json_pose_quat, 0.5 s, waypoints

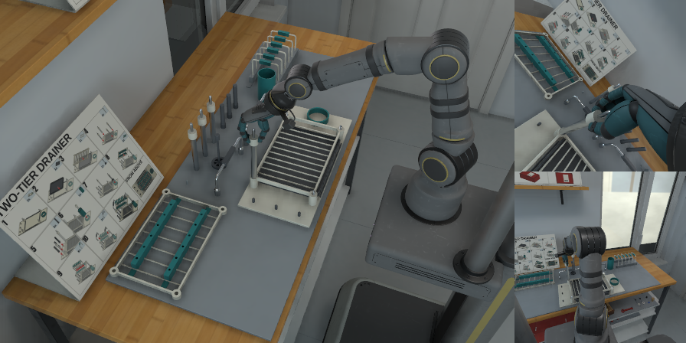R 520 48 199, 0 0 -100, 99 15 0, 15, tips 11 25 104, 21 52 105, 5 54 105. Base. Camera 156 947 1141, 25 -63 -74, -93 -37 0
{"arm": {"position": [0.520, 0.048, 0.199], "rotation": [0.001, -0.652, -0.759, -0.001], "gripper": 0.015, "thumb": [0.011, 0.025, 0.104], "index": [0.021, 0.052, 0.105], "middle": [0.005, 0.054, 0.105]}, "base": [0.000, 0.000, 0.000]}

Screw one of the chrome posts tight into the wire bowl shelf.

{"arm": {"position": [0.520, 0.047, 0.200], "rotation": [0.001, -0.655, -0.756, -0.001], "gripper": 0.021, "thumb": [0.011, 0.022, 0.104], "index": [0.020, 0.055, 0.105], "middle": [0.005, 0.057, 0.106]}}
